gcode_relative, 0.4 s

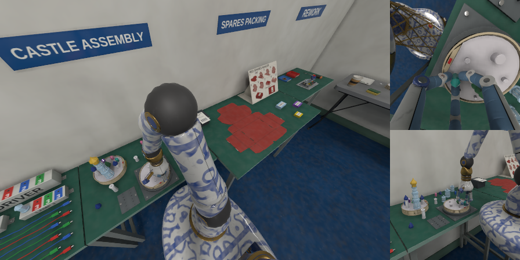R 352 80 57, 0 1 -100, 100 -1 0, 16, tips 0 -14 145, 14 8 146, -14 9 145. Base. Camera 6 106 738, 56 -39 -73, -57 -82 0

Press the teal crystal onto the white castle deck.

G91 G1 X0.0 Y0.2 Z10.3 A0.0 B0.0 C0.0 S24.1
M100 (thumb) 0.0 -6.2 0.9
M100 (index) 5.5 2.9 0.8
M100 (middle) -4.6 2.2 0.8
